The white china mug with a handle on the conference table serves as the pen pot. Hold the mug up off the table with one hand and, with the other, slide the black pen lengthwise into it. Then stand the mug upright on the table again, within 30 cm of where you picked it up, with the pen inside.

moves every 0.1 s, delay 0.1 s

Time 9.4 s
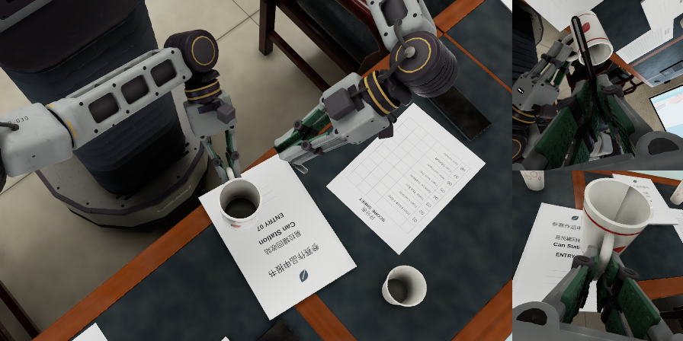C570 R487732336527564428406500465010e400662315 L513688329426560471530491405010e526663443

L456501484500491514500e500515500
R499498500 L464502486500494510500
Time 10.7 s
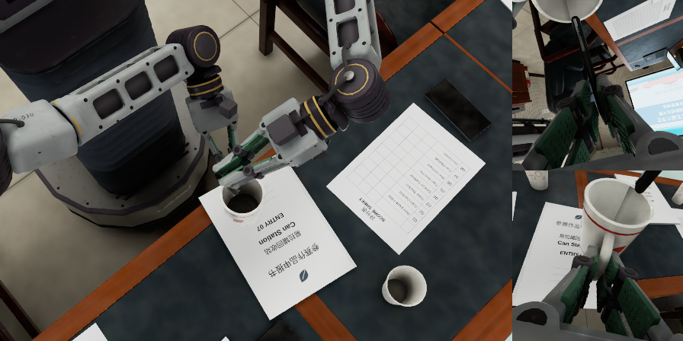C570 R488732338527564428406500465010e401663316 L491690320419544461543499410010e526669443

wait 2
L500510502
L503521503500499501500
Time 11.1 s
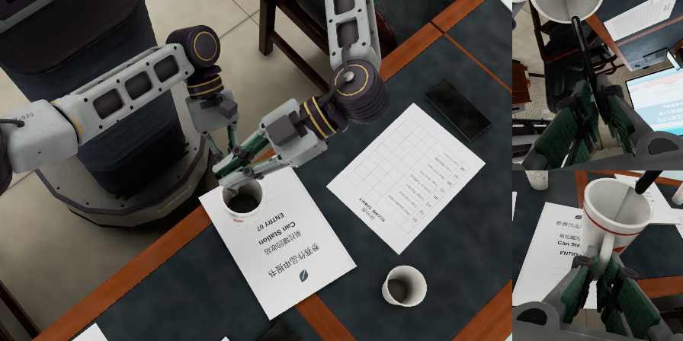C570 R488732338527564428406500465010e401663317 L491690320419544461543499410010e526669443

L505529503
L506530502
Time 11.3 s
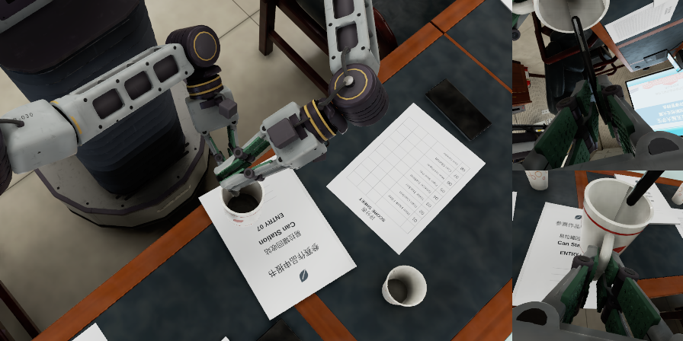C570 R488732338527564428406500465010e401663317 L492695321419544461543500410010e526672444

L505528502
L504524502
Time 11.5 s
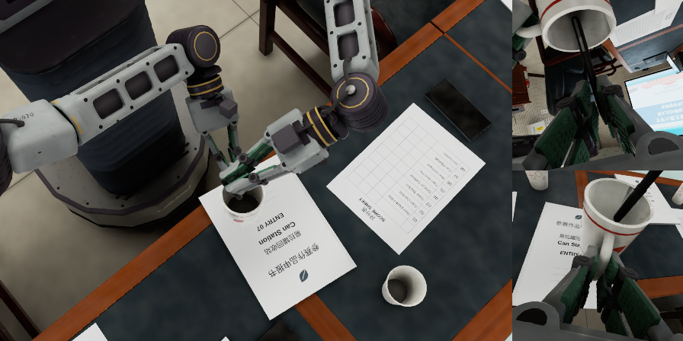C570 R488732338527564428406500465010e401663317 L493702321419543461544500410010e526675444

L502519502e498505496
L501514502501500500517
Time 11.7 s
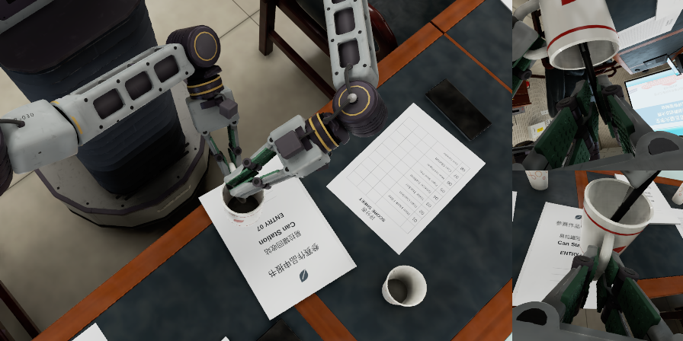C570 R488732338527564428406500465010e401663317 L495707321419543461544500410010e526677444

L501506501
L499502501500500499500
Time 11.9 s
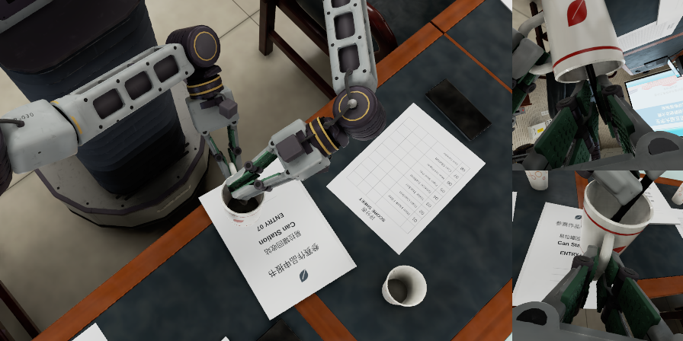C570 R488732338527564428406500465010e401663316 L495711322419543461544500410011e526678444

hold
hold
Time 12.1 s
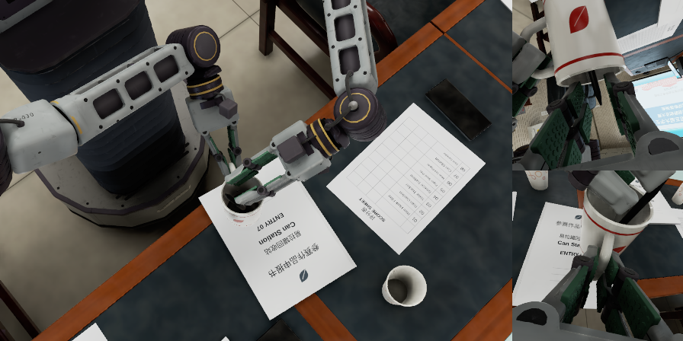C570 R488732338527564428406500465010e401663317 L496712322419544461544500410027e526678444

hold
hold
